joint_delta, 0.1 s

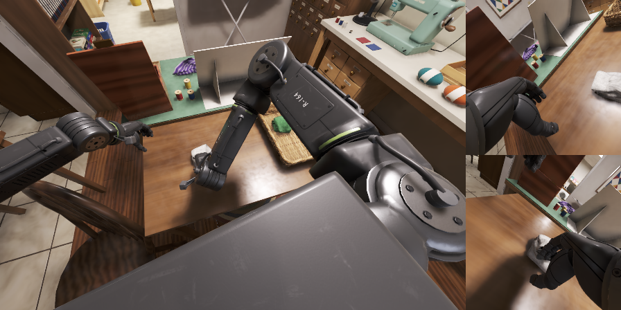R joints 91 12 -135 123 26 -81 144, 408 -30 50, 11 9 -99, 99 -14 10, 39, tips 12 13 104, 17 65 105, 3 65 106, -11 66 102, -23 66 92. L joints 78 48 -91 108 58 -50 45, 535 110 152, -4 -10 -99, -89 45 -1, 50, tips 13 -8 104, 18 -70 105, 3 -70 105, -10 -71 102, -23 -72 92. Torso joints 714. Base. Head -25 59. Camera 115 -27 608, 46 -22 -86, -42 -91 0

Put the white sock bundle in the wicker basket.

R572552491521498605462514t500491500i500509500m500509499r500509500l501507500 L501500501500501499500500t500500500i500500500m500500500r500500500l499499500 T499 B500500500 E500500
